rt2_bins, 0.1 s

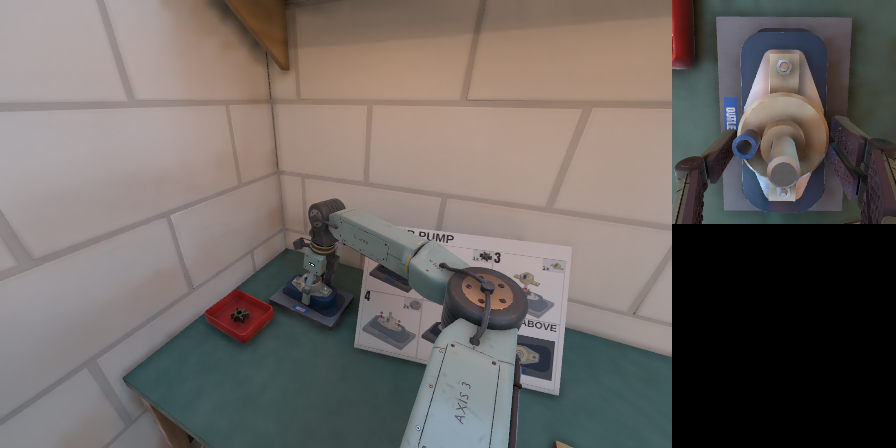R 825 32 53, 9 15 -98, 85 -52 0, 84. Base. Camera 248 -3 543, 90 -3 -44, -4 -100 0

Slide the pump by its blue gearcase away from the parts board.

0 128 128 128 128 128 128 162 128 128 128
